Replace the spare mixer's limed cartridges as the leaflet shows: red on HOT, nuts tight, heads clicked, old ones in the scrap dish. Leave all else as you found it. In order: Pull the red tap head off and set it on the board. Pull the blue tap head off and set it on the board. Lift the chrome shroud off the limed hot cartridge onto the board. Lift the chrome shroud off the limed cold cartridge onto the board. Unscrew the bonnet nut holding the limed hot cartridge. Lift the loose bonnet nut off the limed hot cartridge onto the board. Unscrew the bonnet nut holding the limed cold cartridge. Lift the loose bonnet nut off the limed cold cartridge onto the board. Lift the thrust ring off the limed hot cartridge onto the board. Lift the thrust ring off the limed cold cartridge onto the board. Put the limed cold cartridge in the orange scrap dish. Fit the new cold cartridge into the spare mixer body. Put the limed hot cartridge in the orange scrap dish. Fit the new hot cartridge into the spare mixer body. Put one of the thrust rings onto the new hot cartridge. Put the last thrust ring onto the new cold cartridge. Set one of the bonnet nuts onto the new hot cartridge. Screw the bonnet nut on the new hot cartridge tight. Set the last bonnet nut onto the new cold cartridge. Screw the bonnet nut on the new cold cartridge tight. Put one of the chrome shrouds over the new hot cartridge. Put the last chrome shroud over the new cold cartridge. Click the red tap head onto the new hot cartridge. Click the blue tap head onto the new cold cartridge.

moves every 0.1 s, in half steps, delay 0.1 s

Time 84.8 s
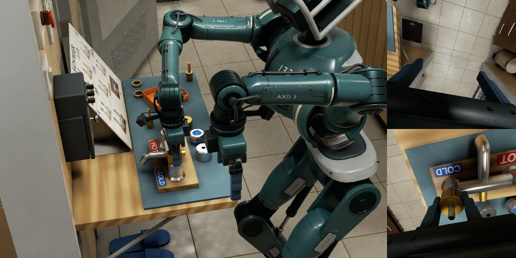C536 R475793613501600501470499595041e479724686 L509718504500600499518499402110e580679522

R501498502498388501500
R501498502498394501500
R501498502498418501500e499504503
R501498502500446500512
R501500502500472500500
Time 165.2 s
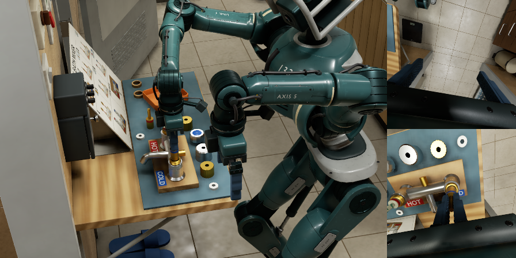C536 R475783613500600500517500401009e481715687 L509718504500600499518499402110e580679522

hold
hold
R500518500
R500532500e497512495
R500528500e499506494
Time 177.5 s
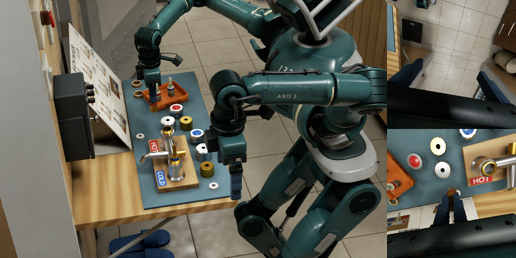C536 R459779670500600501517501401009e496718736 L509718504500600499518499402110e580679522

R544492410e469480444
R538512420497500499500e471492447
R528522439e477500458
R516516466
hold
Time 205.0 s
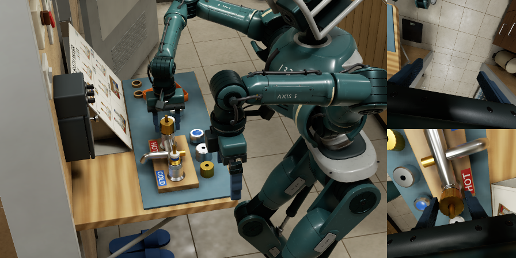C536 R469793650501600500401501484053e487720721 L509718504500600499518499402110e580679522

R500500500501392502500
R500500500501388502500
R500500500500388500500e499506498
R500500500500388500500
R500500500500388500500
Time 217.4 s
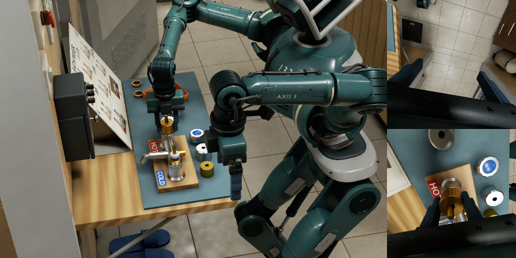C536 R469793650501600501600499500041e486724721 L509718504500600499518499402110e580679522

R501500502498610501500
R501500502500610500500
R501500502500608500500e502492504
R501500502500610500500
R501500502500608500500
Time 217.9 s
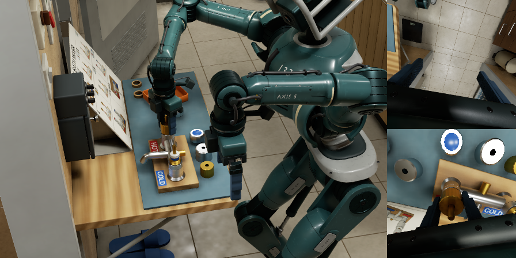C536 R469793650501600501554500416041e486723721 L509718504500600499518499402110e580679522

R501500502500608500500e502494504
R501500502500608500500
R503500501498608501500
R503500501498610501500e502490499
R502500499498608501500
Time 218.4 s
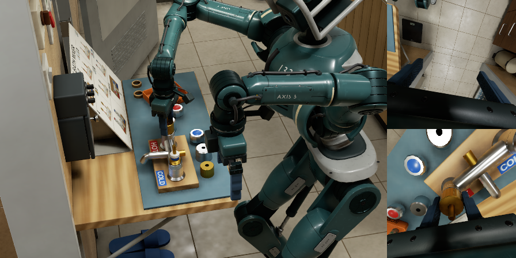C536 R469793650500600501459501409041e486722721 L509718504500600499518499402110e580679522

R502500499497608499500
R502500499498604501500
R500500500498582501500
R500500500498554501512e502490499
R500500500498528501500
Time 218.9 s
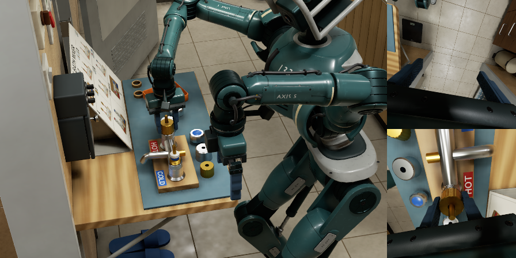C536 R469794650501600501403501477041e486721721 L509718504500600499518499402110e580679522

hold
hold
R500500500500492500500
R500500500500454500500
R500500500500412500500
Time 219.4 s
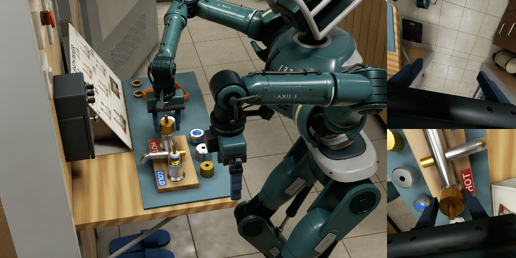C536 R469794650500600500401500487053e487720721 L509718504500600499518499402110e580679522

R500500500500392500500
R500500500501390502500e499504498
R500500500501388502500
R500500500500388500500
R500500500502388499500e498502496
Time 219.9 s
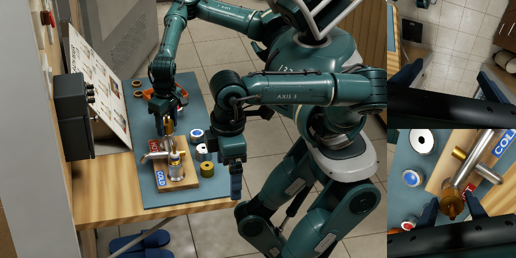C536 R469793650500600500449500414053e487722721 L509718504500600499518499402110e580679522

R500500500500386500500
R500500500500388500500
R500502500501388502500e499504498
R500500500501388502500
R500498500500388500500
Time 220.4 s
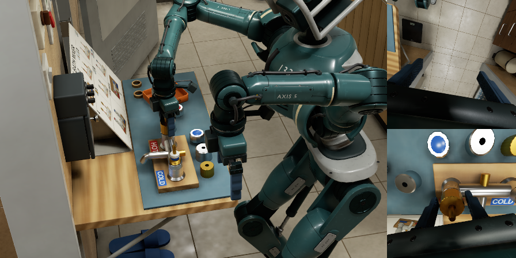C536 R469794650500600500548500412053e486723721 L509718504500600499518499402110e580679522

R500500500502388499500e499500498
R498500501501388502500
R500500500501388502500
R500500500500388500500
R500500500500388500500e500502500
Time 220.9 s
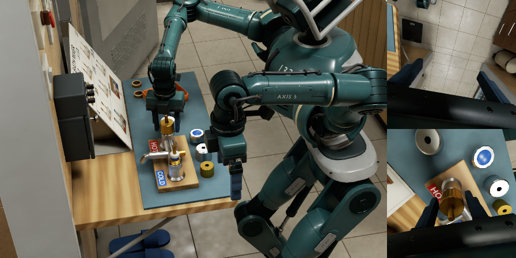C536 R469793650500600501600500495053e486724721 L509718504500600499518499402110e580679522

R500500500500390500500
R500500500501390502500
R500500500501388502500e499504498
R500500500501388502500
R500500500500386500500e501496502
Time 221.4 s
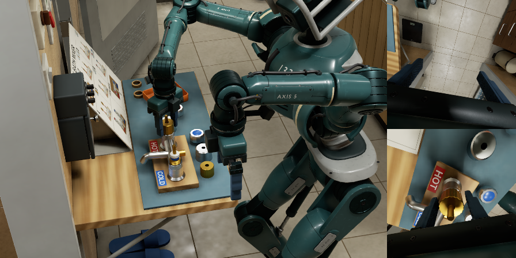C536 R469794650500600500557500582053e486725722 L509718504500600499518499402110e580679522

R500502500502388499500
R500500500501388502500
R500500500500388500500
R500500500500388500500e500502500
R500500500500388500500
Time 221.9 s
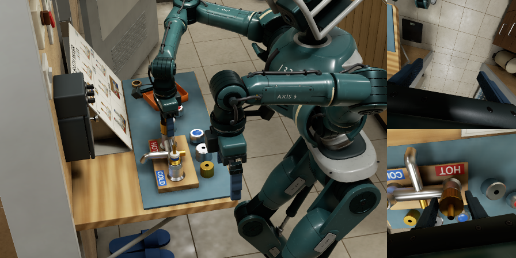C536 R469794650500600500460500592053e486726722 L509718504500600499518499402110e580679522

R500500500501396502500
R500500500500434500500
R500500500500474500500
hold
R500500500500500500482
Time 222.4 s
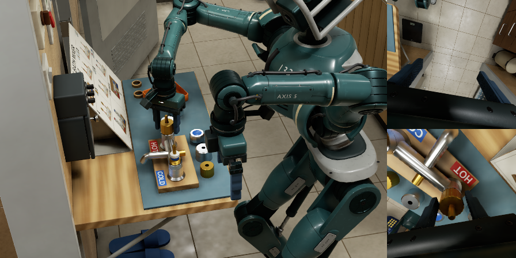C536 R469794650500600500410500543053e486727722 L509718504500600499518499402110e580679522

hold
hold
hold
hold
hold
R500500500500548500500e501494502
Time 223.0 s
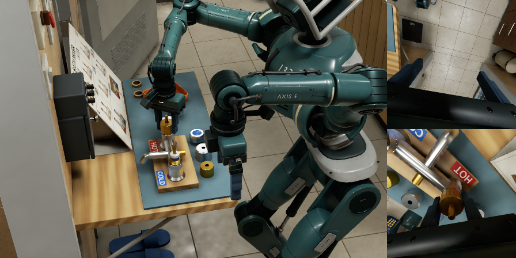C536 R469794650500600500410500543041e486727722 L509718504500600499518499402110e580679522

R500500500500594500500
R500500500500612500500e501492502
R500500500500612500500
R500500500500614500500
R498500501500614500500e500496500
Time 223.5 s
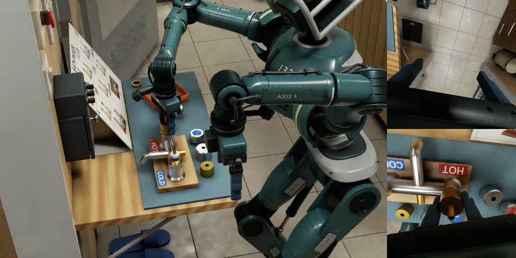C536 R469794650500600500463500593041e486726722 L509718504500600499518499402110e580679522

R498500501498614501500
R498500501498614501500
R498500501497612499500e502496504
R498500501497614499500
R498500501497614499500
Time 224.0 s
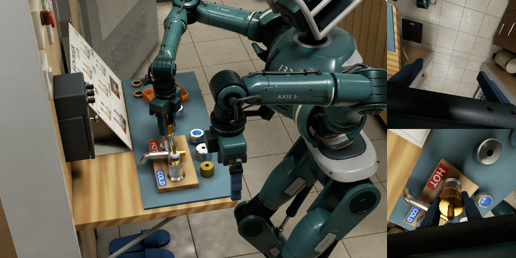C536 R469794650500600501560499580041e486725721 L509718504500600499518499402110e580679522

R499500503498614501500e502496504
R499500503498616501500
R499500503498614501500e502492499
R501500502498614501500
R501500502500614500500
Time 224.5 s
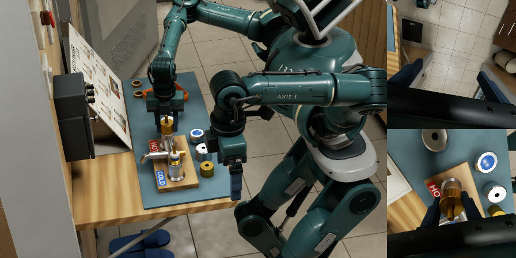C536 R469794650501600501599500488041e486724721 L509718504500600499518499402110e580679522

R501500502500616500500e500496500
R501500502500614500500
R501500502500614500500
R501500502500614500500e502494504
R501500502500614500500
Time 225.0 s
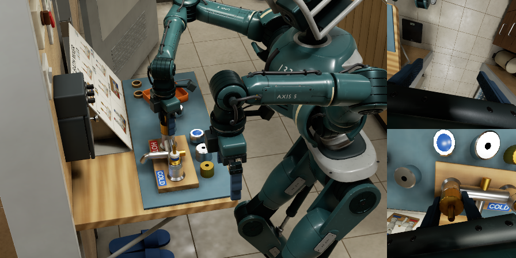C536 R469794650501600501540501408041e486724721 L509718504500600499518499402110e580679522

R501500502498612501500
R500500500498596501500e502494504
R500500500500580500500
R500500500499572498500
R500500500497570499500
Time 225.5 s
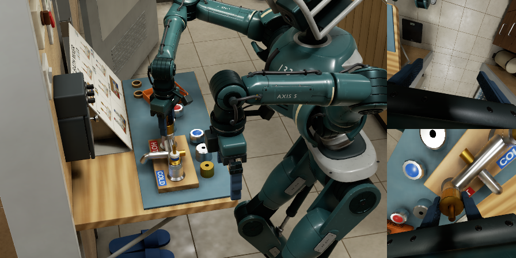C536 R469794650500600501453501412041e486722721 L509718504500600499518499402110e580679522

R500500500498572501500e502492499
R502500499498568501500
R500500500498544501500
hold
hold
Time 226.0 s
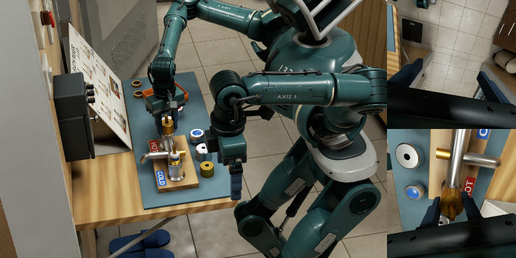C536 R469794650501600501414501449041e486721720 L509718504500600499518499402110e580679522

hold
R500500500500528500500
R500500500500550500500
R500500500498540501500
R500500500500520500500
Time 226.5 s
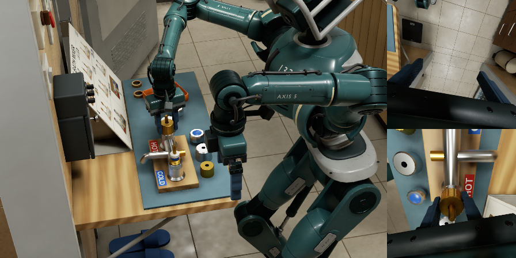C536 R469794650501600500406501465041e486721721 L509718504500600499518499402110e580679522

hold
hold
R500500500498502501512
hold
hold
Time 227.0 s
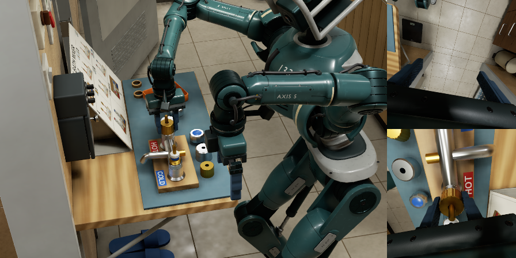C536 R469794650501600500404501473044e486721721 L509718504500600499518499402110e580679522

hold
R500498500
R500484500
R500468500
R500454500
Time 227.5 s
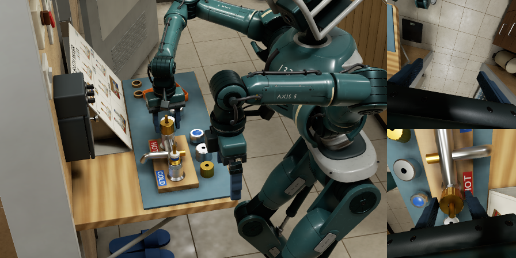C536 R469792650500600500404500473054e487721721 L509718504500600499518499402110e580679522

R502448499e507470501
R501444502
R504446498502498499505
R510454490502486499500
R522464477500472500500
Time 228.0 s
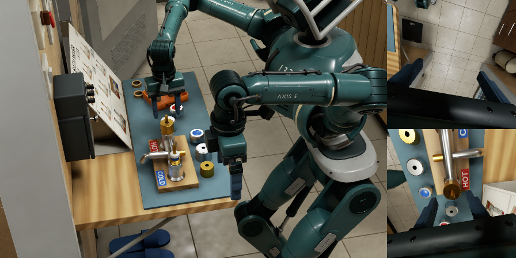C536 R470778649501600500404501472059e489714722 L509718504500600499518499402110e580679522

R534486466500464500500
R542510456500462500500
R543528454500462500500
R542532456500464500500
R542534459500464500500
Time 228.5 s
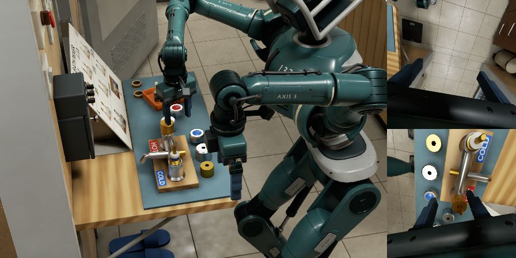C536 R479778640500600500418500443059e486713715 L509718504500600499518499402110e580679522

R541538457500464500500e484510454
R539540458500464500500e485512456
R538540461500464500500e487514455
R536542462500464500500
R537544464499464498500
